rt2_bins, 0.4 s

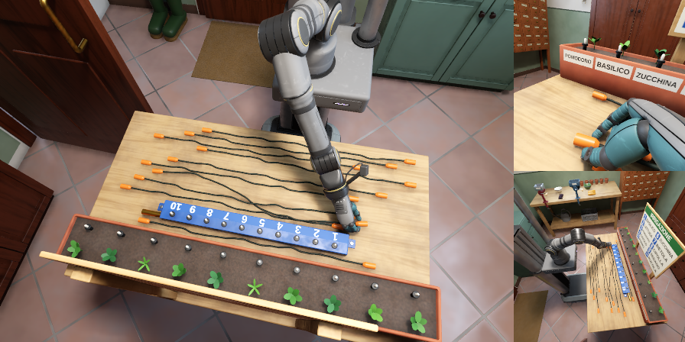R 513 204 12, -3 58 -82, 100 4 0, 7, tips 14 26 105, 13 53 105, 5 36 62. Base. Camera 795 17 892, -40 -12 -91, -20 98 -4

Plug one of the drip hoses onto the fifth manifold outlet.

0 127 128 133 128 128 128 255 129 133 126 129 122 127 128 127 127 128 128 128
